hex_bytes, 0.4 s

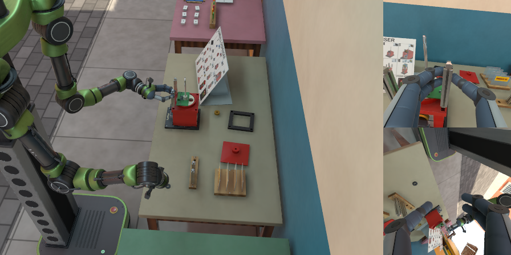R -174 1260 888, -37 71 60, -85 -52 10, 55, tips 0 -37 145, 12 35 146, -12 36 146. L -102 1293 1416, 99 14 -2, -2 1 -100, 9, tips 0 14 144, 12 -12 147, -12 -13 146. Base. Camera 1538, 0 74 68, 100 0 0

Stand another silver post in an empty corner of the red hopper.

8008008008008008008E68008008008008008008008008007F47F27F381A8197FDFFF800800800800800800800800800800800800
